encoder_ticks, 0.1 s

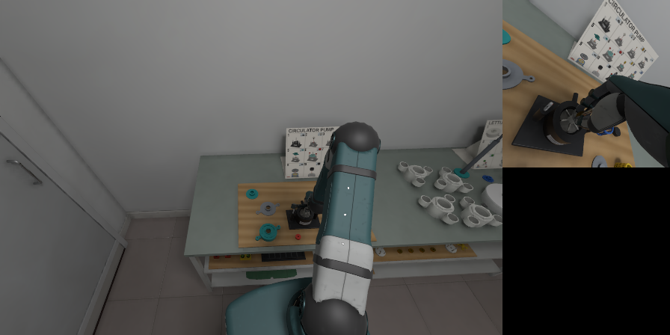R joints 26 55 118 -31 0, 506 -200 875, 0 0 -100, 90 -43 0, 6, tips 15 35 125, 24 56 126, 6 57 125. Torso joints 787. Camera 19 158 1739, 67 -12 -73, -18 -98 0
2343,2679,3395,1699,2044,6,15,35,125,24,56,126,6,57,125,787

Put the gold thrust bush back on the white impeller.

2343,2704,3382,1686,2045,0,15,40,124,23,52,124,6,56,125,787
